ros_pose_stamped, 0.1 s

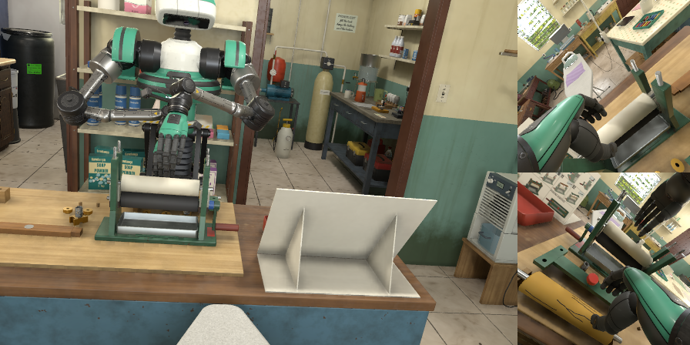R 350 5 115, 12 1 -99, 99 5 13, 50, tips 15 14 124, 21 79 126, 4 79 125, -12 80 122, -27 82 109. L 555 3 237, 1 -1 -100, -99 11 -1, 52, tips 15 -13 124, 21 -80 125, 4 -80 125, -13 -81 122, -27 -83 109. Base. Camera 1789 88 630, -94 14 -31, 11 99 12
right_pose: {position: {x: 0.3500, y: 0.0054, z: 0.1149}, orientation: {x: 0.687, y: 0.724, z: 0.048, w: 0.041}}
right_gripper: {position: 0.0501}
right_thumb: {thumb_x: 0.0150, thumb_y: 0.0141, thumb_z: 0.1244}
right_index: {index_x: 0.0211, index_y: 0.0793, index_z: 0.1256}
right_middle: {middle_x: 0.0042, middle_y: 0.0792, middle_z: 0.1251}
right_ring: {ring_x: -0.0121, ring_y: 0.0800, ring_z: 0.1220}
right_little: {little_x: -0.0272, little_y: 0.0821, little_z: 0.1094}
left_pose: {position: {x: 0.5551, y: 0.0025, z: 0.2369}, orientation: {x: 0.665, y: -0.747, z: 0.007, w: 0.002}}
left_gripper: {position: 0.0521}
left_thumb: {thumb_x: 0.0149, thumb_y: -0.0131, thumb_z: 0.1244}
left_index: {index_x: 0.0209, index_y: -0.0802, index_z: 0.1254}
left_middle: {middle_x: 0.0044, middle_y: -0.0803, middle_z: 0.1254}
left_ring: {ring_x: -0.0128, ring_y: -0.0812, ring_z: 0.1221}
left_little: {little_x: -0.0270, little_y: -0.0830, little_z: 0.1095}
base: {forward: 0.0000, left: 0.0000, turn_left: 0.000}

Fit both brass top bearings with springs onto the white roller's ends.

right_pose: {position: {x: 0.3713, y: -0.0462, z: 0.1265}, orientation: {x: 0.665, y: 0.746, z: 0.031, w: 0.027}}
right_gripper: {position: 0.0342}
right_thumb: {thumb_x: 0.0160, thumb_y: 0.0301, thumb_z: 0.1224}
right_index: {index_x: 0.0211, index_y: 0.0713, index_z: 0.1246}
right_middle: {middle_x: 0.0041, middle_y: 0.0751, middle_z: 0.1241}
right_ring: {ring_x: -0.0122, ring_y: 0.0775, ring_z: 0.1220}
right_little: {little_x: -0.0272, little_y: 0.0795, little_z: 0.1094}
left_pose: {position: {x: 0.5294, y: 0.0153, z: 0.2435}, orientation: {x: 0.555, y: -0.832, z: 0.007, w: 0.003}}
left_gripper: {position: 0.0466}
left_thumb: {thumb_x: 0.0149, thumb_y: -0.0171, thumb_z: 0.1244}
left_index: {index_x: 0.0209, index_y: -0.0782, index_z: 0.1254}
left_middle: {middle_x: 0.0044, middle_y: -0.0793, middle_z: 0.1254}
left_ring: {ring_x: -0.0128, ring_y: -0.0781, ring_z: 0.1221}
left_little: {little_x: -0.0280, little_y: -0.0803, little_z: 0.1095}
